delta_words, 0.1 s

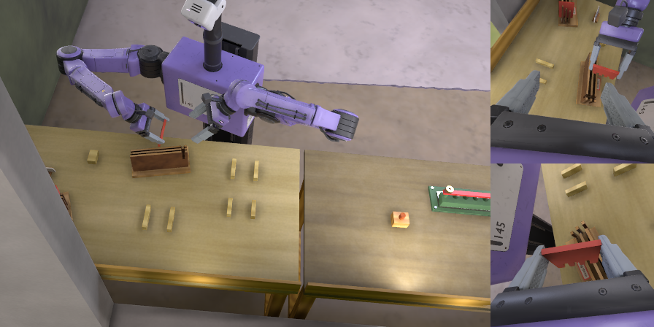R -218 1442 1098, 65 75 9, -13 22 -97, 76. L -89 1301 1010, -71 69 -12, -14 2 99, 94. Base. Camera 1666, 5 83 56, 100 -6 0

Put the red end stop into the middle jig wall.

R right 30 down 6 away 2 tipnear 7 ccw 7 tipright 7 close 10 L open 1 B500500500
